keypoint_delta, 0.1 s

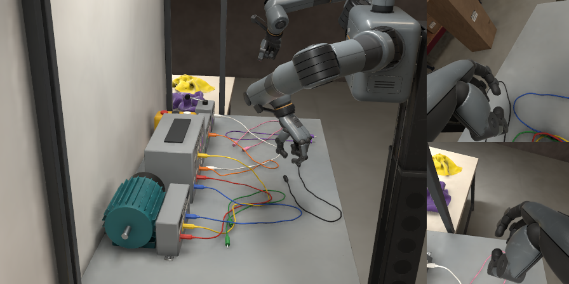R 203 556 2104, -37 93 -1, 39 17 91, 10, tips 17 28 107, 26 65 109, 6 44 75, -13 40 66. L 237 676 1414, -13 99 5, -79 -13 60, 10, tips 17 -28 107, 26 -64 108, 6 -44 75, -13 -40 67. Base. Camera 847, 0 40 92, 100 -1 0

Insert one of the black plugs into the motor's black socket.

R500499500499500496502501504t500500500i500500500m500500499r500500500 L502506508498499507501501497t500500500i500500500m500500500r500500500 B500500500
